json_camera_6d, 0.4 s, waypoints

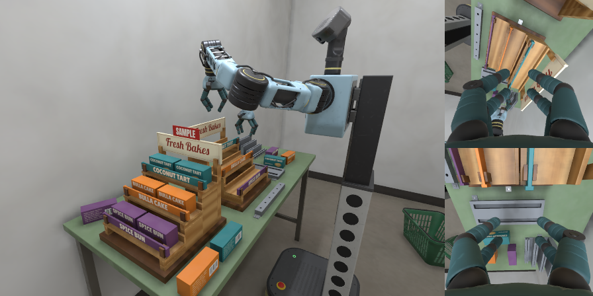R 138 -90 1283, 2 94 35, -84 -18 52, 57, tips 18 -37 131, 19 37 131, -19 37 131, -19 -37 131. L -30 -172 932, 5 85 53, -98 -6 18, 28, tips 19 22 131, 19 -22 131, -19 -22 131, -19 22 131. Base. Camera 532, 0 -95 -31
{"right": {"position": [0.138, -0.090, 1.283], "rotation": [-0.549, 0.305, -0.778, -0.835, -0.179, 0.519], "gripper": 0.057, "thumb": [0.018, -0.037, 0.131], "index": [0.019, 0.037, 0.131], "middle": [-0.019, 0.037, 0.131], "ring": [-0.019, -0.037, 0.131]}, "left": {"position": [-0.030, -0.172, 0.932], "rotation": [-0.187, 0.524, -0.831, -0.981, -0.058, 0.184], "gripper": 0.028, "thumb": [0.019, 0.022, 0.131], "index": [0.019, -0.022, 0.131], "middle": [-0.019, -0.022, 0.131], "ring": [-0.019, 0.022, 0.131]}, "base": [0.000, 0.000, 0.000]}

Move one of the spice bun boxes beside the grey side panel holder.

{"right": {"position": [0.244, -0.105, 1.407], "rotation": [-0.546, 0.288, -0.787, -0.838, -0.171, 0.518], "gripper": 0.058, "thumb": [0.018, -0.037, 0.131], "index": [0.019, 0.037, 0.131], "middle": [-0.019, 0.037, 0.131], "ring": [-0.019, -0.037, 0.131]}, "left": {"position": [-0.029, -0.172, 0.932], "rotation": [-0.186, 0.524, -0.831, -0.981, -0.058, 0.183], "gripper": 0.027, "thumb": [0.019, 0.022, 0.131], "index": [0.019, -0.022, 0.131], "middle": [-0.019, -0.022, 0.131], "ring": [-0.019, 0.022, 0.131]}, "base": [0.000, 0.000, 0.000]}
